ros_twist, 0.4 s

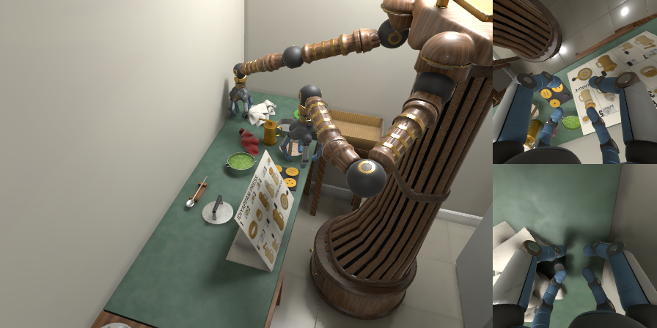R 762 -590 31, 0 0 -100, 49 -87 0, 52, tips 0 -36 179, 35 0 179, 0 36 179, -36 0 179. L 482 182 311, 0 0 -100, 0 100 0, 80, tips 0 50 179, 50 0 179, 0 -49 179, -49 0 179. Base. Camera 686 1341 1246, 1 -76 -65, -100 -3 1

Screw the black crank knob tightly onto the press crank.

right_twist: {linear: {x: -0.004, y: 0.001, z: -0.001}, angular: {x: 0.00, y: 0.00, z: 0.00}}
right_gripper: {position: 0.052}
right_thumb: {thumb_x: 0.000, thumb_y: 0.000, thumb_z: 0.000}
right_index: {index_x: 0.000, index_y: 0.000, index_z: 0.000}
right_middle: {middle_x: 0.000, middle_y: 0.000, middle_z: 0.000}
right_ring: {ring_x: 0.000, ring_y: 0.000, ring_z: 0.000}
left_twist: {linear: {x: 0.000, y: 0.000, z: 0.000}, angular: {x: 0.00, y: 0.00, z: 0.00}}
left_gripper: {position: 0.079}
left_thumb: {thumb_x: 0.000, thumb_y: 0.000, thumb_z: 0.000}
left_index: {index_x: 0.000, index_y: 0.000, index_z: 0.000}
left_middle: {middle_x: 0.000, middle_y: 0.000, middle_z: 0.000}
left_ring: {ring_x: 0.000, ring_y: 0.000, ring_z: 0.000}
cmd_vel: {linear: {x: 0.000, y: 0.000}, angular: {z: 0.000}}
